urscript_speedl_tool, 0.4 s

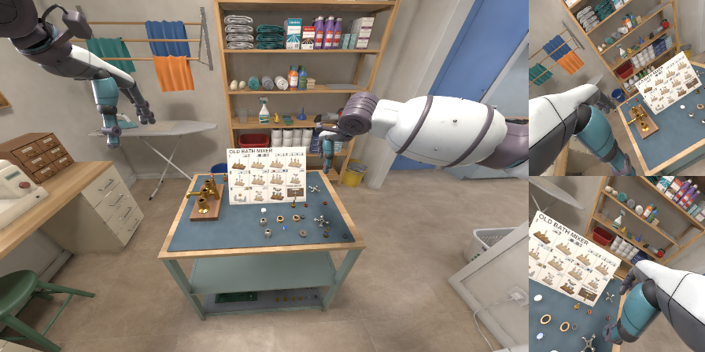R 230 363 589, 0 100 0, 3 0 100, 43, tips 22 11 153, 23 95 142, 9 55 93. L -322 159 418, 0 100 1, 2 1 -100, 119, tips 21 14 152, 30 -130 154, 6 -130 154. Base. Camera 706, 0 59 81, 100 0 0

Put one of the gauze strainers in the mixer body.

speedl(in_tool([-0.107, -0.073, 0.191, 0.00, -0.01, 0.34]), a=5) # right
rq_move(203) # right
set_thumb([0.005, 0.032, -0.040]) # right
set_index([0.002, -0.016, -0.003]) # right
set_middle([0.000, 0.000, 0.000]) # right
speedl(in_tool([-0.134, 0.117, 0.154, -0.01, -0.01, 0.28]), a=5) # left
rq_move(0) # left
set_thumb([0.000, 0.000, 0.000]) # left
set_index([0.000, 0.000, 0.000]) # left
set_middle([0.000, 0.000, 0.000]) # left
set_base([0.000, 0.000, 0.000])
